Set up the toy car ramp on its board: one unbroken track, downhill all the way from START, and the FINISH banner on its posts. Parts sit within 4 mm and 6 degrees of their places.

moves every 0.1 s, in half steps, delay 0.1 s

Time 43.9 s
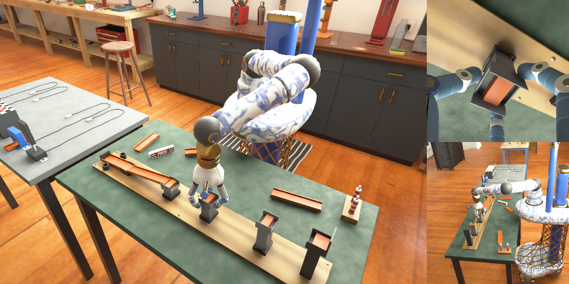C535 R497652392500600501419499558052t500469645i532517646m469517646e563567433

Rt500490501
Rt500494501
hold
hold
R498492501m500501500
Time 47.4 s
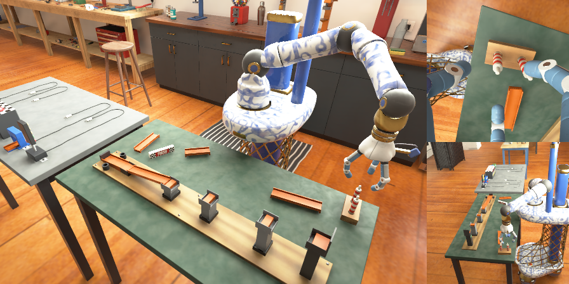C535 R617639404500600500425500434070t500457647i537521646m463522646e615555482

hold
hold
R497510502t500506500i495498500m504497500
R494522502t500511500i490495500m509494500
R496536501t500512500i490494500m510494500
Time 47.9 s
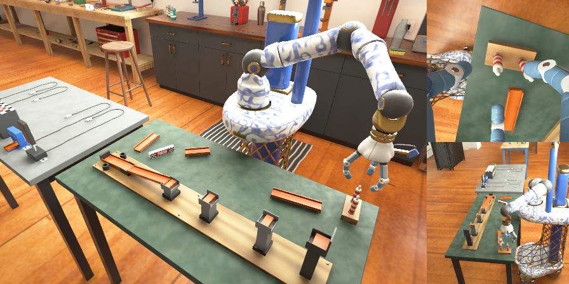C535 R616642404500600500425500434062t500461647i534520646m466520646e615555482

R498546501502500499500t500512500i490494500m510494500e507526493
R498548501t500511500i490494500m510494500
R498542501t500503499i497499499m503499499
R500530500t500506498i492496498m508496498
R500520500t500502500i498499500m503499500
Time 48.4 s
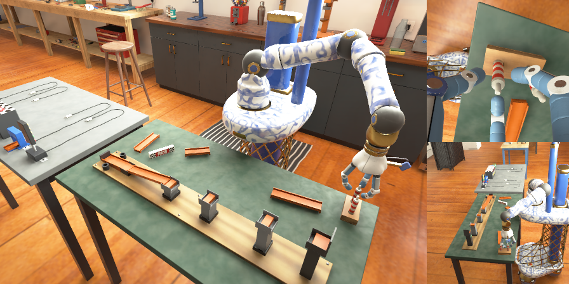C535 R616652404500600501425501434037t500474646i523513646m477513646e616560480

R500510500t500502500i498499500m502499500
Rt500505499i494497498m506497498
Rt500499500i501500500m499500500
Rt500503499i496498499m504497499
Rt500500501i502501502m498501502
Rt500502501i499499502m501499502
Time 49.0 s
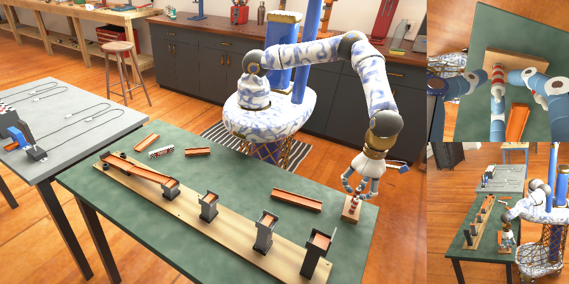C535 R616654404501600501425501434027t500478645i518511645m482511645e616562479

Rt500502501i499499501m502499501
Rt500504500i497498500m504498500
Rt500504500i496497500m505497500
Rt500504500i496498500m504498500
Rt500504500i496498500m504498500
Rt500504500i496498500m504497500
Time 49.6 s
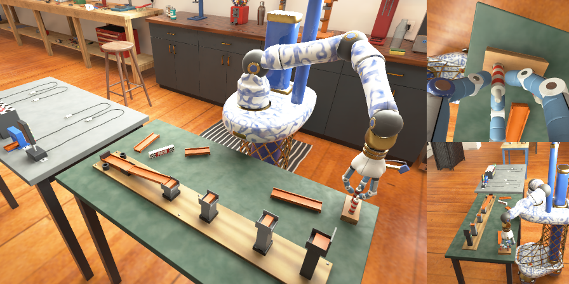C535 R616654404501600501425501434018t500483646i515509647m485508647e616562479

Rt500504500i496498500m504497500
Rt500501500i499499500m501499500
Rt500504497i494496496m506497496
Rt500508495i489494493m511494493
R498498501t500510494i486492491m514492491
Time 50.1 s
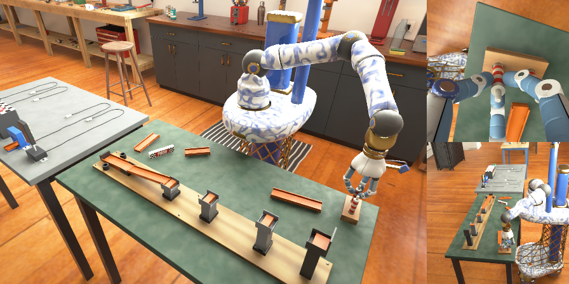C535 R616654404501600501425501434013t500486647i513507647m488507647e616562479

R498488501i487493493m513493493
R500476500t500509496i488493493
R500468500
R496464501m512493493e499486508
R479460505500502500500
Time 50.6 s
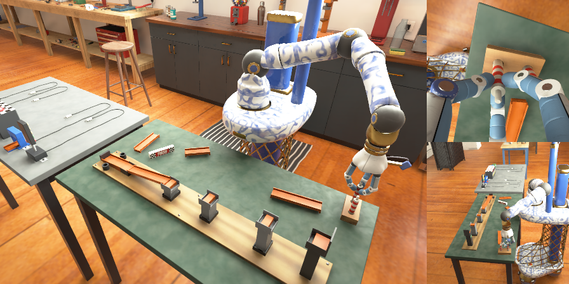C535 R616650404501600500425501434011t500487646i512507646m489506646e616559480

R460458509500504500500
R430466515500508500500
R406478519501508502500e485466506
R394488520501510502500e484470499
R391494522501510502500e483474493
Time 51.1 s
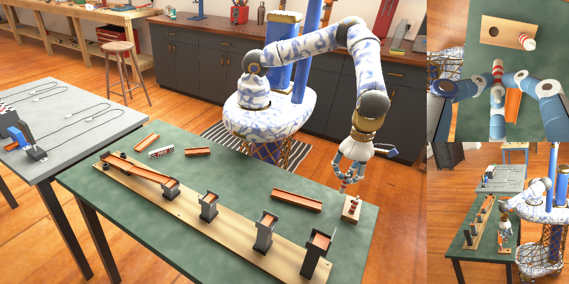C535 R602641407501600500422501438011t500487646i512507646m489506646e613550483

R390496523501510502500e479474488
R391496522500510503500e476478483
R390494521500512503500e475480478
R388494522501512502500e472482471
R391496522501512502500e469484466
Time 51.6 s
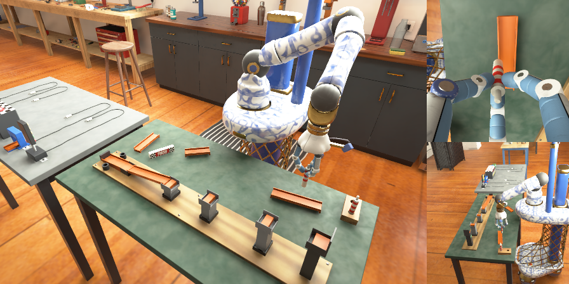C535 R572640413501600500416501446011t500487646i512507646m489506646e606543479

R391496522501512502500e465486464
R390496523501514502500e463488460
R391494522501514502500e460490457
R391496522501514502500e455492453
R393496521500514503500e450494452
